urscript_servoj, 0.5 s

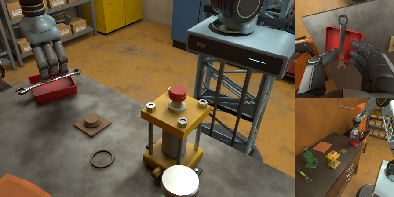R joints 30 31 -4 103 5 48 -112, 607 -354 976, 0 3 -100, 26 96 3, 30, tips 0 -28 176, 30 25 178, 0 25 178, -30 25 178. Torso joints 491. Base. Camera 1010 342 1398, -65 -49 -58, -61 79 0
servoj([0.5252, 0.5364, -0.0777, 1.7931, 0.0871, 0.8349, -1.9581])
rq_move(206)
set_thumb([0.000, -0.028, 0.176])
set_index([0.030, 0.025, 0.178])
set_middle([0.000, 0.025, 0.178])
set_ring([-0.030, 0.025, 0.178])
set_torso([0.491])
set_base([0.000, 0.000, 0.0000])

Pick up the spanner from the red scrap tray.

servoj([0.5322, 0.5441, -0.0802, 1.7862, 0.0863, 0.8257, -1.9589])
set_base([0.000, 0.000, -0.0004])
